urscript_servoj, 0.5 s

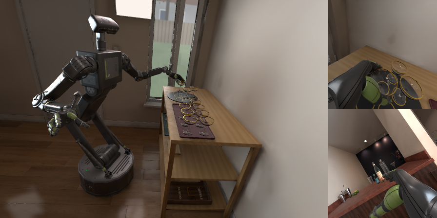R joints -41 25 38 129 131 41 -29, 314 -572 1032, 95 -30 -12, -23 -89 40, 96, tips 15 -12 123, 21 106 124, 4 106 125, -13 107 122, -28 104 102. L joints 6 52 32 76 62 -53 40, 496 645 969, 66 -41 -63, -52 -85 0, 82, tips 14 -2 125, 21 -103 125, 3 -95 125, -12 -93 122, -28 -94 107. Torso joints 427. Base. Camera 792 -973 1386, -25 88 -42, 95 31 9
servoj([-0.7211, 0.4391, 0.6642, 2.2488, 2.2871, 0.7140, -0.5077]) # right
rq_move(0) # right
set_thumb([0.015, -0.012, 0.123]) # right
set_index([0.021, 0.106, 0.124]) # right
set_middle([0.004, 0.106, 0.125]) # right
set_ring([-0.013, 0.107, 0.122]) # right
set_little([-0.028, 0.104, 0.102]) # right
servoj([0.0965, 0.9056, 0.5536, 1.3183, 1.0886, -0.9235, 0.6926]) # left
rq_move(38) # left
set_thumb([0.014, -0.002, 0.125]) # left
set_index([0.021, -0.103, 0.125]) # left
set_middle([0.003, -0.095, 0.125]) # left
set_ring([-0.012, -0.093, 0.122]) # left
set_little([-0.028, -0.094, 0.107]) # left
set_torso([0.427])
set_base([0.000, 0.000, 0.0000])

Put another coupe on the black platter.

servoj([0.3630, 0.9280, 0.3607, 1.0326, 1.1211, -0.8636, 0.5425]) # left
rq_move(78) # left
set_thumb([0.016, -0.027, 0.124]) # left
set_index([0.021, -0.089, 0.128]) # left
set_middle([0.004, -0.085, 0.125]) # left
set_ring([-0.012, -0.094, 0.122]) # left
set_little([-0.028, -0.094, 0.108]) # left
set_base([0.000, 0.000, -0.0003])
